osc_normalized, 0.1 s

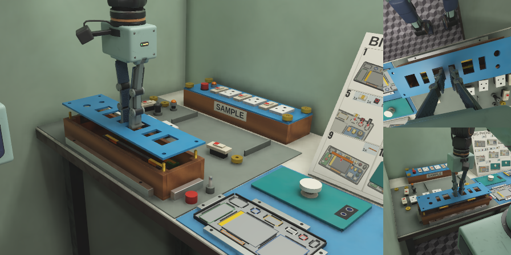R 374 23 901, 0 1 -100, 0 100 1, 15. Base. Camera -69 -619 1200, 64 67 -38, 73 -68 2

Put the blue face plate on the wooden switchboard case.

[0.000, 0.001, -0.019, 0.000, 0.000, 0.000, 0.87, 0.000, 0.000, 0.000]
